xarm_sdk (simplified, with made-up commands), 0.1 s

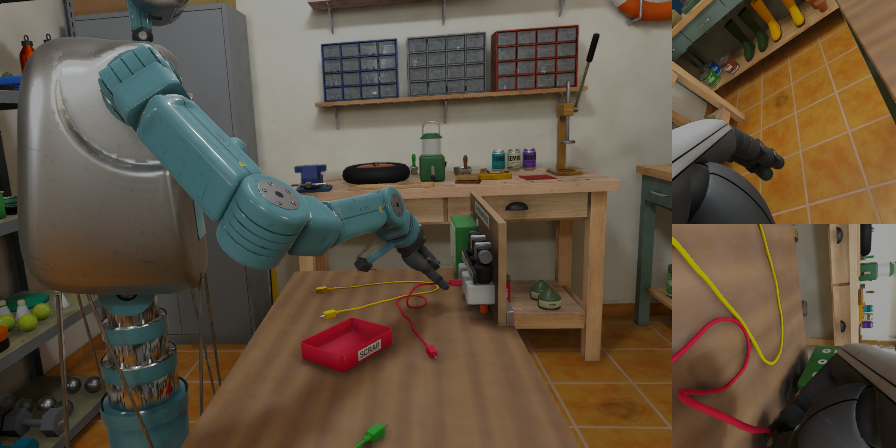R 566 -225 51, 59 -24 -77, 36 93 -1, 0, tips 16 40 126, 17 51 126, 6 44 71. L 341 285 87, -11 0 -99, -99 0 11, 96, tips 15 12 123, 21 -106 124, 4 -106 125. Base. Camera 95 -1102 371, 29 94 -20, 95 -30 -6
right.set_servo_cartesian([566.5, -225.3, 51.2, -179.0, 39.7, 159.6])
right.set_gripper_position(0)
right.move_thumb(16.1, 39.9, 125.6)
right.move_index(16.9, 51.3, 125.6)
right.move_middle(5.9, 43.9, 71.4)
left.set_servo_cartesian([340.7, 284.7, 86.7, 174.0, -0.2, -90.0])
left.set_gripper_position(850)
left.move_thumb(15.1, 12.0, 123.1)
left.move_index(21.2, -105.7, 124.2)
left.move_middle(4.1, -106.2, 125.3)
base.move(0.0, 0.0, 0.0)

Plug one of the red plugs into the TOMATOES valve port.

right.set_servo_cartesian([576.8, -232.3, 54.2, -179.7, 40.2, 158.7])
right.move_thumb(18.1, 70.9, 112.6)
right.move_index(21.9, 23.3, 111.6)
right.move_middle(5.9, 43.9, 69.1)
left.set_servo_cartesian([341.1, 284.5, 86.6, 173.9, -0.1, -90.0])
base.move(0.1, 0.0, 0.0)
